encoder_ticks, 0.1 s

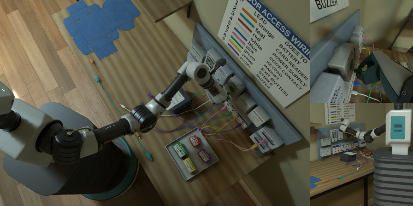R joints 50 25 55 -28 -92 116, 555 -602 194, 43 -30 -85, -60 -80 -2, 0, tips 16 36 124, 19 57 126, 6 45 62, -10 43 56, -22 42 51. Torso joints 387. Base. Camera 45 -552 1216, 30 21 -93, 47 -88 -5
2620,2338,2671,1731,1004,3368,0,16,36,124,19,57,126,6,45,62,-10,43,56,-22,42,51,387,0,0,2048

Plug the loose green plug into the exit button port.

2623,2337,2666,1730,1008,3369,0,22,62,112,21,29,112,6,45,63,-10,43,56,-22,42,50,387,0,0,2048
